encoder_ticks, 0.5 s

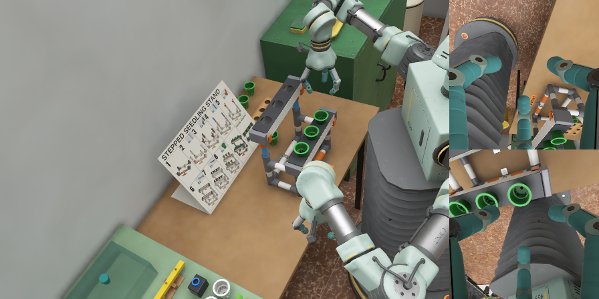R joints 110 58 -74 129 -105 127 21, 335 -238 340, 1 10 -99, -98 -20 -3, 65, tips 0 -41 146, 35 20 147, -35 20 146. L joints 94 52 -72 118 -124 131 33, 415 238 270, -1 -6 -100, 98 21 -2, 62, tips 0 39 146, 34 -19 146, -34 -20 146. Torso joints 331. Base. Camera 466 826 1329, 15 -64 -75, -98 0 -20
3303,2705,1201,3512,858,3491,2283,65,0,-41,146,35,20,147,-35,20,146,3113,2639,1228,3390,640,3535,2423,62,0,39,146,34,-19,146,-34,-20,146,331,0,0,2048

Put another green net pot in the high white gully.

3303,2705,1201,3513,858,3491,2285,65,0,-41,146,36,20,146,-36,21,146,3114,2640,1228,3390,640,3535,2423,61,0,38,146,33,-19,146,-33,-20,146,331,4,-46,2211
